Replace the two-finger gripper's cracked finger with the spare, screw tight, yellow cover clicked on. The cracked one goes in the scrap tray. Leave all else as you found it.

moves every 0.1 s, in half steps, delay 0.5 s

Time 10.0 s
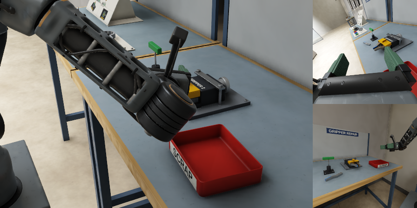C528 R494573422490507599598519508094e431525395

hold
B505500494
B517500479
B531499460
R506502499 B541498446
B544498442
B540498449
B529499464
B514499484
R496498501
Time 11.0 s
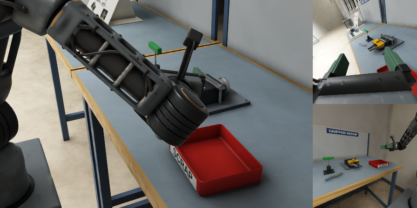C528 R506573416501507600598519498094e441525395

hold
hold
hold
hold
B500500500 E501500
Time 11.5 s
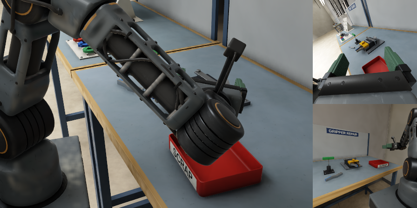C528 R519573407512507599597519487094e452525394

E516498
E544494
E578490
E605487
E618485
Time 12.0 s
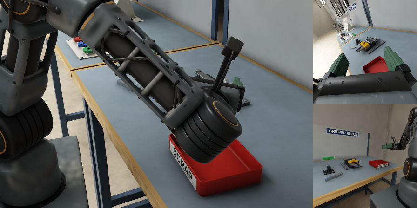C528 R519573407511507599597519488094e452525394

E612486
E589488
E554493
hold
hold
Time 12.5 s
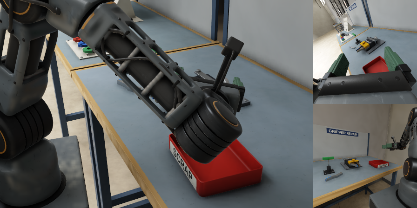C528 R519573407511507599597519488094e452525394

hold
hold
hold
hold
R494512510489490495500
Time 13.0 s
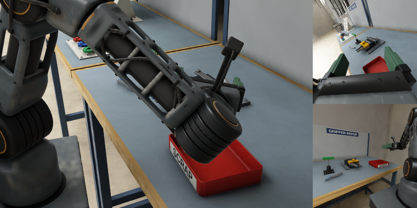C528 R519573407511507599597519488094e452525394

R487526521478478491495
R482538529469468485500
R478546534463460479492
R475550535461456473500
R475552535463452470497
R476550533467450465500
R478548532469448464497
